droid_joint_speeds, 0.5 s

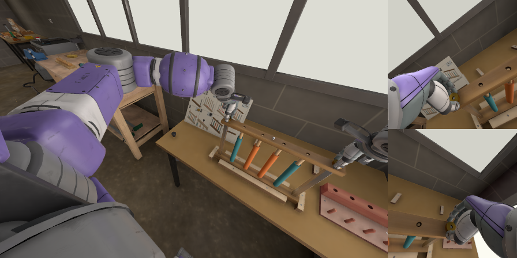R joints 119 41 -121 104 60 -66 95, 533 -190 308, 0 1 -100, 93 -38 -1, 19, tips 14 30 124, 25 63 125, 6 64 124, -10 43 56. L joints 102 50 -99 104 56 -65 66, 533 191 308, -1 1 -100, -100 -4 1, 19, tips 15 -30 124, 23 -63 125, 7 -64 125, -11 -43 56. Torso joints 526. Base. Head 37 44. Camera 86 48 666, 58 43 -70, 60 -80 0

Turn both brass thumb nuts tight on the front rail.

[-0.03, -0.21, 0.04, -0.17, 0.20, -0.39, 0.51, 0.97, 0.003, 0.000, 0.000, 0.000, 0.000, 0.000, 0.000, 0.000, 0.000, 0.000, 0.000, 0.000, 0.07, 0.09, -0.08, -0.11, 0.45, 0.43, -0.91, 0.96, 0.000, 0.000, 0.000, 0.000, 0.000, 0.000, 0.000, 0.000, 0.000, 0.000, 0.000, 0.000, -0.002, 0.000, 0.000, 0.000, 0.00, 0.00]
